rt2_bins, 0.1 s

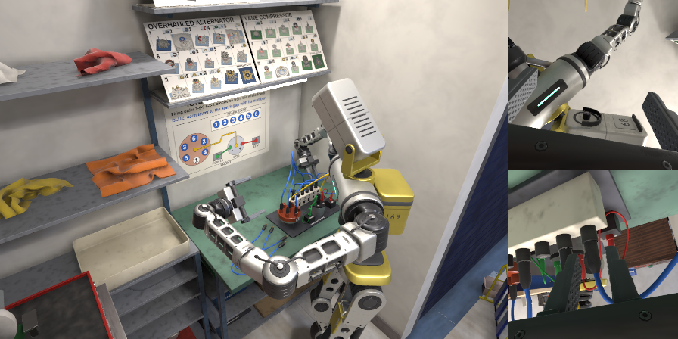R 90 -551 113, -34 70 -63, -90 -44 0, 27. L 387 38 413, -69 -71 -13, 41 -53 74, 110. Base. Camera 342 911 1043, 4 -86 -52, -100 -5 -1

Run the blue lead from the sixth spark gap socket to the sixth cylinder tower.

0 132 120 133 128 125 128 193 128 128 128 128 128 128 0 128 128 128
